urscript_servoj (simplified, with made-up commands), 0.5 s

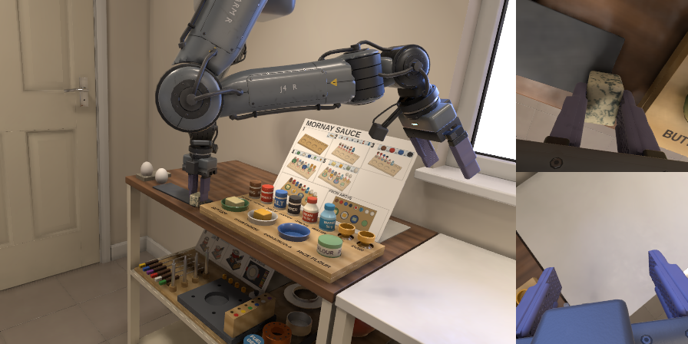R joints -31 4 0 138 2 -69 -3, 372 -262 294, 61 -4 -79, 5 -100 9, 94. L joints 9 56 -119 109 25 -51 -47, -44 264 36, 1 0 -100, 73 -68 1, 32. Torso joints 648. Base. Camera -137 -888 453, 22 94 -27, 98 -20 9
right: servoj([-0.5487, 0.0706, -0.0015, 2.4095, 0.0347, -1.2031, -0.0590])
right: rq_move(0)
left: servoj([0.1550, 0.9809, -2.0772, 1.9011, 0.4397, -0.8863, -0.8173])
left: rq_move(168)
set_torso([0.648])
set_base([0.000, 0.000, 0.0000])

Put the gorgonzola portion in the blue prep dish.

right: servoj([-0.5467, 0.0697, -0.0008, 2.4088, 0.0333, -1.2038, -0.0588])
left: servoj([0.1912, 1.0808, -2.0855, 2.0729, 0.4746, -0.9450, -0.9035])
left: rq_move(182)
